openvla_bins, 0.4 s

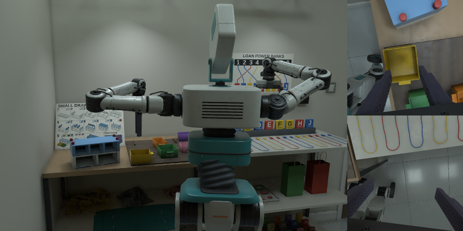R 526 -36 1699, -1 98 19, 100 2 -5, 128. L -189 92 1611, -2 98 19, -23 -19 96, 56. Base. Camera 1416, 1 -98 -19

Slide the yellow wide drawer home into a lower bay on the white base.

128 128 128 128 128 128 255 177 161 138 128 128 128 113 128 128 128
